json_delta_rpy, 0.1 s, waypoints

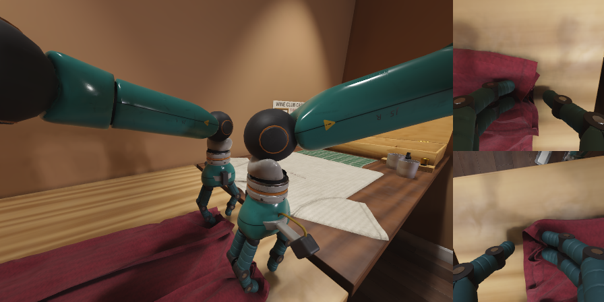R 407 -60 24, 0 0 -100, -46 89 0, 33, tips 0 -26 145, 12 25 146, -12 24 146. L 562 19 23, 0 -1 -100, 43 -90 1, 34, tips 0 26 145, 12 -25 146, -12 -25 146. Base. Head 0 14. Camera 202 0 288, 97 0 -24, 0 -100 0

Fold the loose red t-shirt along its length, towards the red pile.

{"right": {"position": {"x": 1.7, "y": -4.0, "z": -0.6}, "rotation": {"roll": 0.2, "pitch": 0.2, "yaw": 0.0}, "grip": 0.30, "thumb": {"thumb_x": 0.0, "thumb_y": -1.9, "thumb_z": 0.0}, "middle": {"middle_x": 0.0, "middle_y": 7.8, "middle_z": -0.3}}, "left": {"position": {"x": 1.7, "y": -4.4, "z": -0.4}, "rotation": {"roll": 0.3, "pitch": 0.0, "yaw": 0.1}, "thumb": {"thumb_x": 0.0, "thumb_y": 0.5, "thumb_z": -0.1}, "index": {"index_x": 0.0, "index_y": -0.5, "index_z": -0.2}, "middle": {"middle_x": 0.0, "middle_y": -0.1, "middle_z": 0.0}}, "base": {"forward": -0.3, "left": 0.2, "turn_left": 0.0}, "head": {"pan": 0.0, "tilt": -0.2}}
